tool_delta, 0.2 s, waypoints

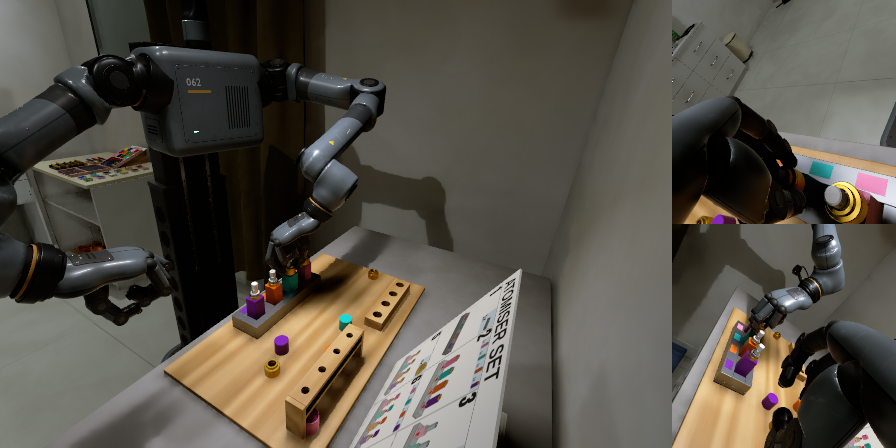R -262 312 393, 23 94 25, 64 -34 69, 9, tips 18 28 107, 25 64 109, 6 44 75, -13 40 67. L -92 392 646, 1 100 0, 96 -1 29, 20, tips 17 -28 124, 25 -64 125, 6 -65 125, -14 -42 56. Camera 493, 1 40 91, 100 -4 0

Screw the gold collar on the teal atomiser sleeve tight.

R500498500500500500500t500500500i499500500m500500500r500500499 L499499500500501553485t501489497i499506498m500504498r500500500
